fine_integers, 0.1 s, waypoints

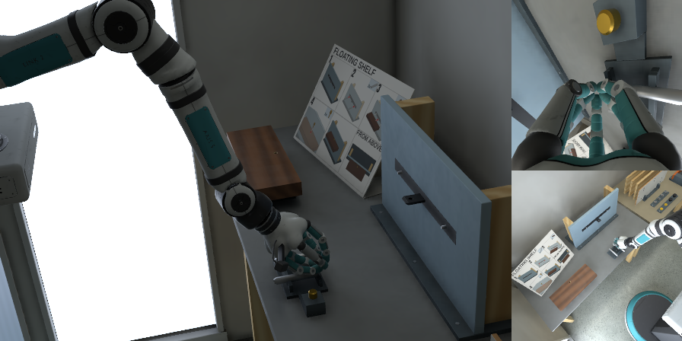R 711 -84 56, 64 1 -77, -25 95 -20, 9, tips 0 -12 147, 11 -4 147, 7 10 147, -8 10 147, -11 -4 147. Base. Camera 401 -1422 1002, 13 88 -46, 98 -19 -9
71076,-8393,5599,-3939,24205,-1336,885,0,-1238,14736,1124,-380,14682,715,997,14721,-752,1014,14733,-1105,-351,14707,0,0,0

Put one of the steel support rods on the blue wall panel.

64486,-8477,7108,-3610,22206,-1642,3172,0,-2385,14639,2288,-743,14633,1429,1958,14632,-1421,1954,14648,-2240,-724,14622,13,-10,0
